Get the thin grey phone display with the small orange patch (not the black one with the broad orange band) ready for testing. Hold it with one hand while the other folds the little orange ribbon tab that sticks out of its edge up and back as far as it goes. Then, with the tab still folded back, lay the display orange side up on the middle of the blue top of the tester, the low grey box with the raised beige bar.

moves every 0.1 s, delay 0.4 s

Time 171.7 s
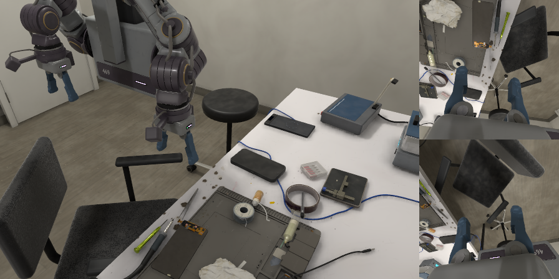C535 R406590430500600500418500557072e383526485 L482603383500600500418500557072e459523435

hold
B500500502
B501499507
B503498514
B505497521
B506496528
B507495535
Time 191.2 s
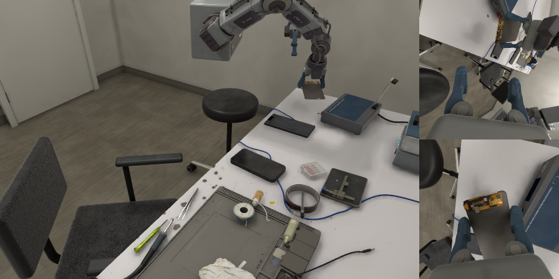C535 R600631531505596527599498487070e550542497 L589608569488571430475430433072e571525641

hold
hold
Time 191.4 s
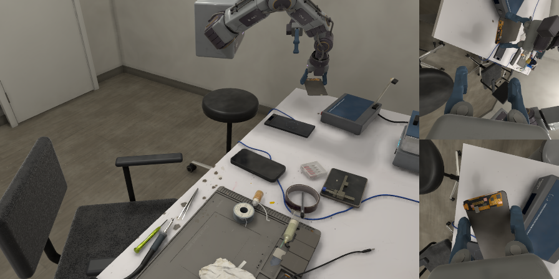C535 R604631537505596527599498488070e555542503 L592608575489571430476430433072e574525648

hold
hold
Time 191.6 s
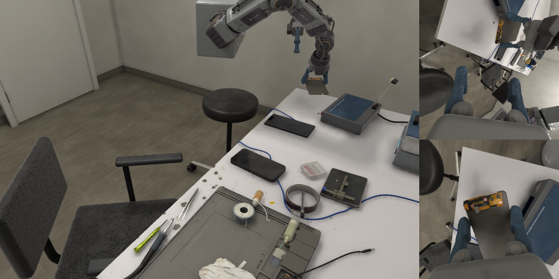C535 R604631537505596527599498489070e555542503 L593608575489571430476430433072e574525648

hold
R511501495500505500500
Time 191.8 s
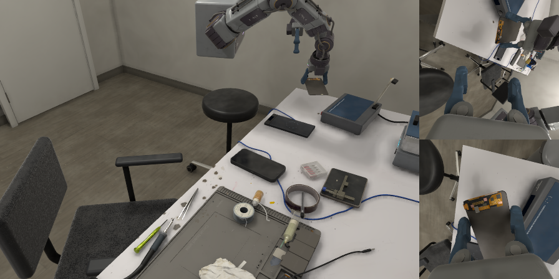C535 R604631537505596527599498488070e555542502 L592609575489570430476430433072e574525647

R524502489500511500500
R538503482501518500500
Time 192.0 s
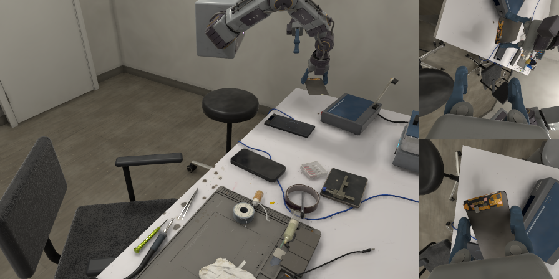C535 R604631537505596527599498488070e555542502 L592609575489571430476430433072e574525647

R548503477501523500500
R553503474501526500500
R556504472500527500500
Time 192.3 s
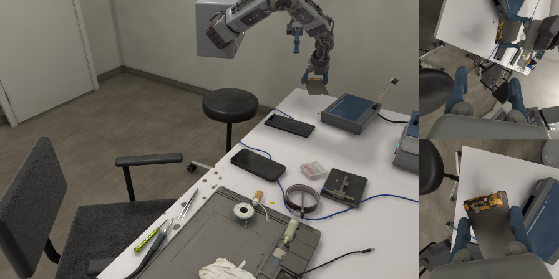C535 R605631536505596527599499487070e556542503 L592609575489571430476430433072e574525647

R557504472500528500500
R557505473500527499500
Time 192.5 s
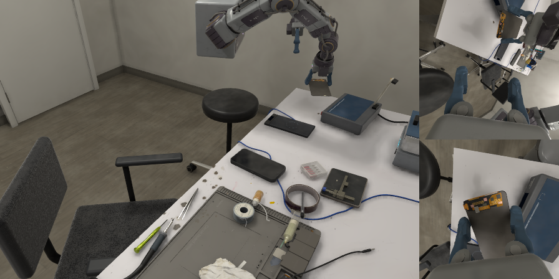C535 R609631534506596527598499480070e557544503 L592609575489571430476430433072e574525647

R553510475500526499500
R546517477500523499500
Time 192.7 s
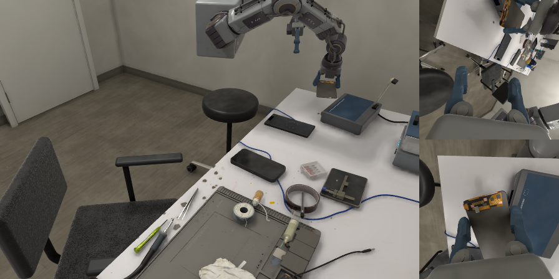C535 R619632530510596526593500464070e561549505 L592609575489571430476430433072e574525647

R532524484500516499500
R518528491
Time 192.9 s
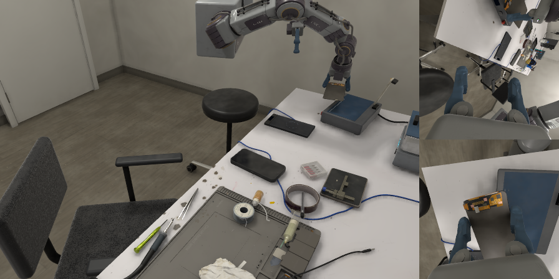C535 R625632526512596525589500455070e563551506 L592609575490571430476430433072e574525647

R508525496500504499500
R503520499
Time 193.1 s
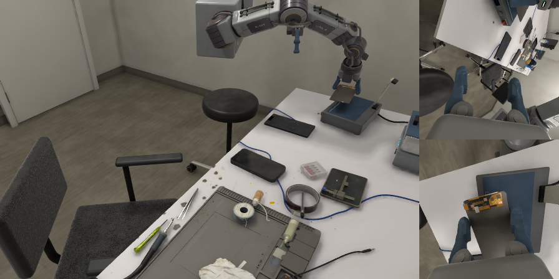C535 R635634521516596523580501440070e569559510 L592609575490571430476430433072e574525647

hold
hold
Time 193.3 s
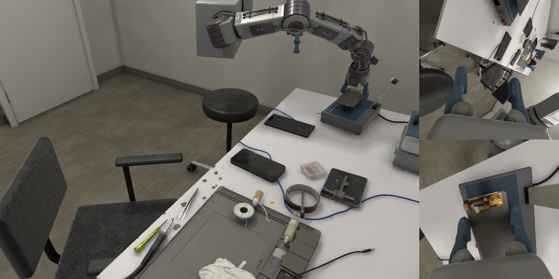C535 R640637519518596522575501433070e571565512 L592608575490571430476430433072e574525647

hold
R500502500
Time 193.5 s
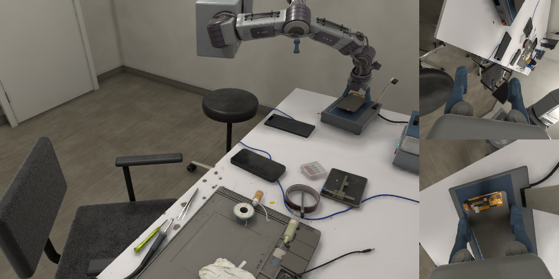C535 R641641518519596521574500432070e572566512 L592609575489571430476430433072e574525647

hold
hold
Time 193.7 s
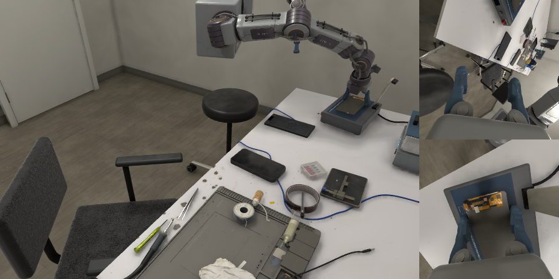C535 R642643518520596521573500432070e572568512 L592608575489571430476430433072e574525648

R500502500500500500510
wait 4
R499498500
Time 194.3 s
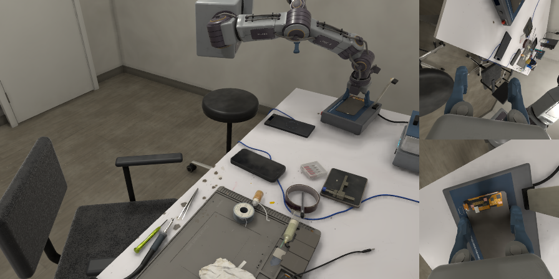C535 R642643518520596521573500432070e572568512 L592609575489571430476430433072e574525648

R499492500
R500482500
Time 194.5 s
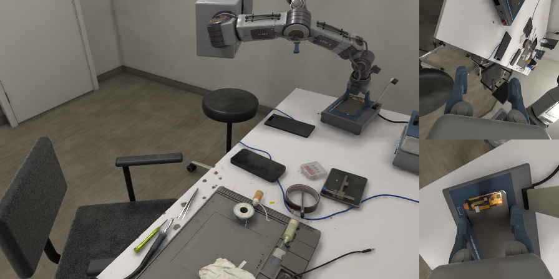C535 R642643518520596521573500432072e572568512 L592609575489571430476430433072e574525648

R500471500
R496462501
R490456502
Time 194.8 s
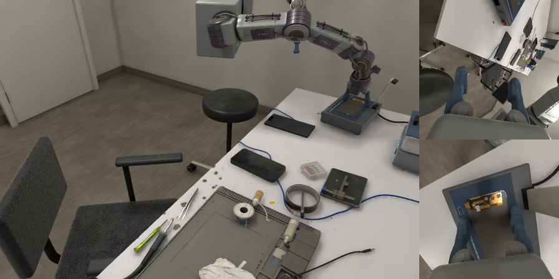C535 R642643518520596521573500432072e572568512 L592609575489571430476430433072e574525648

R481453503
R474452503e475458484
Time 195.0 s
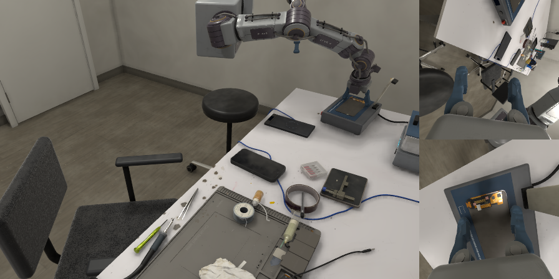C535 R642642518520596521573500432072e572567512 L592609575489571430476430433072e574525648

R471456504
R474464503
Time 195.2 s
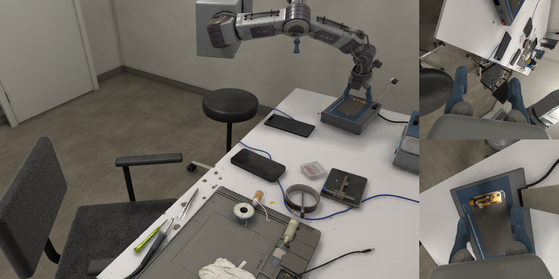C535 R642636518520596521573500432072e571563512 L592608575489571430476430433072e574525648

R482476503
R490487502
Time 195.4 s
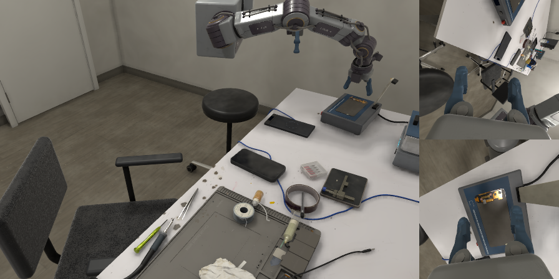C535 R639628519520596521573500432072e566554509 L592608575489570430476430433072e574525648

hold
hold
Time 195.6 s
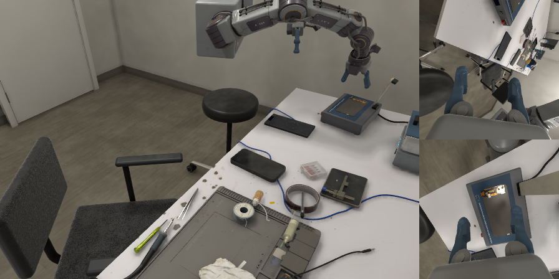C535 R635622519520596521573499432072e564551508 L592608575489570430476430433072e574525648

R499499500
hold
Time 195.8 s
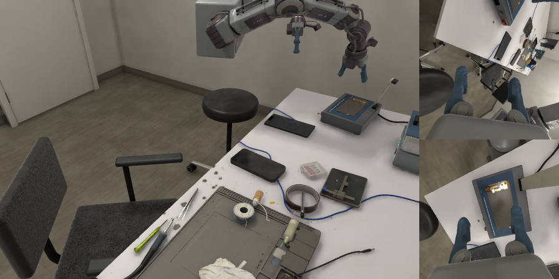C535 R632618520520596521573499432072e561547506 L592609575489570430476430433072e574525648

hold
hold
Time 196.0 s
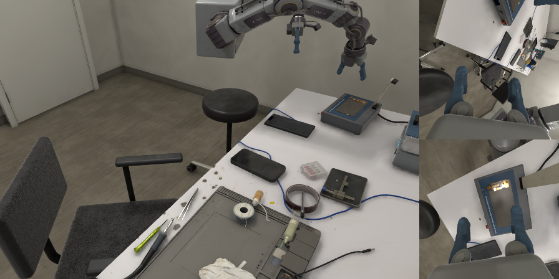C535 R631616520520596521573500432072e560546506 L592609575489570430476430433072e574525648

hold
hold
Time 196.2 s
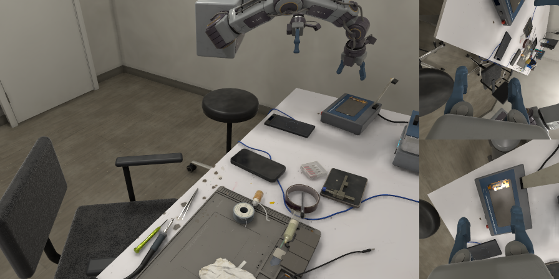C535 R631616520520596521573500432072e560546506 L592608575489571430476430433072e574525648

hold
hold
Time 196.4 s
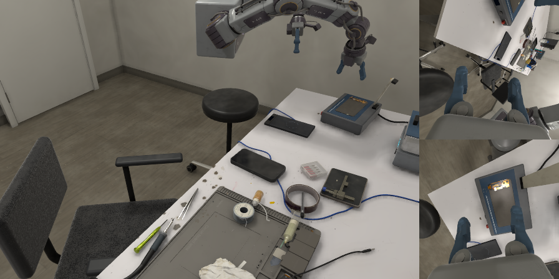C535 R631616520520596521573500432072e560546506 L592608575489571430476430433072e574525648

hold
hold
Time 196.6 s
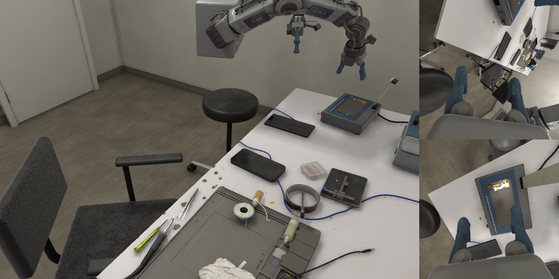C535 R631616520520596521573500432072e560546506 L592609575489571430476430433072e574525648

hold
hold
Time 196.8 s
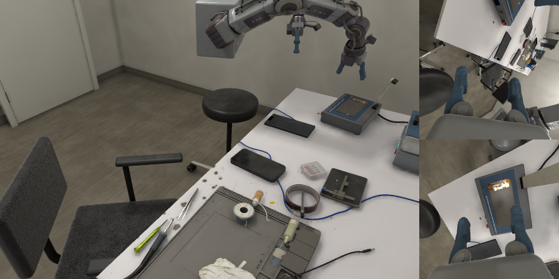C535 R631616520520596521573500432072e560546506 L592609575489571430476430433072e574525648

done
